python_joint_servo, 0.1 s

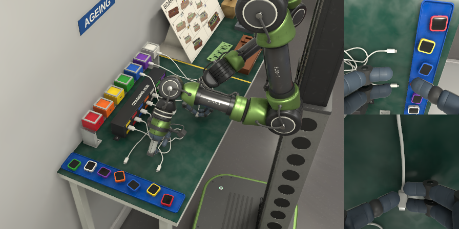R joints -53 -25 100 -36 -44 -117, 275 -30 19, 3 9 -100, -98 -19 -5, 5, tips 0 -11 129, 12 11 130, -12 12 131. L joints 0 -24 123 -39 -89 -100, 336 289 158, 8 -1 -100, 14 99 0, 22, tips 0 20 129, 12 -19 130, -12 -19 130. Torso joints 827. Base. Camera 36 1174 1292, 19 -67 -72, -96 -27 0
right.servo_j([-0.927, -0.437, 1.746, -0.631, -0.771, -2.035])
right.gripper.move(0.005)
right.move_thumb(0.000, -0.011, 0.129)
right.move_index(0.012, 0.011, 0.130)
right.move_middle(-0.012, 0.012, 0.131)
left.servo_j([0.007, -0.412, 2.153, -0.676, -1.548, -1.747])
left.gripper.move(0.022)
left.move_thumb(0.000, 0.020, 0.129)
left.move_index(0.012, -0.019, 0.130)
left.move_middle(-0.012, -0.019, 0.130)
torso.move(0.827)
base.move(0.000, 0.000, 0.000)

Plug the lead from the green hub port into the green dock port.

right.servo_j([-0.875, -0.380, 1.750, -0.653, -0.881, -1.840])
right.gripper.move(0.000)
right.move_thumb(0.000, -0.007, 0.127)
right.move_index(0.012, 0.008, 0.129)
right.move_middle(-0.012, 0.009, 0.130)
left.move_thumb(0.000, 0.021, 0.130)
left.move_middle(-0.012, -0.019, 0.131)
